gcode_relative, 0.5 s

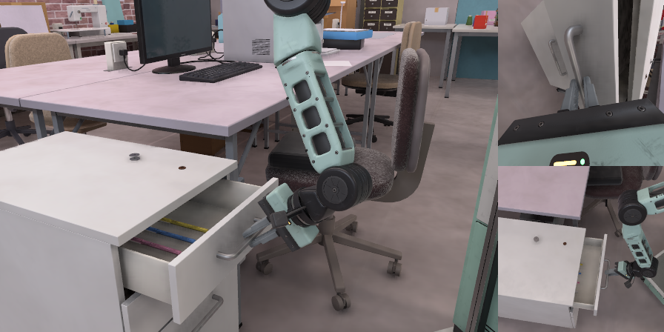R 612 -274 548, 55 -55 -63, 45 -45 77, 12. Camera 829 411 970, -27 -89 -36, -95 30 -1

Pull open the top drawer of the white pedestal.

G91 G1 X-56.0 Y56.3 Z0.3 A0.0 B0.0 C0.0 S0.0
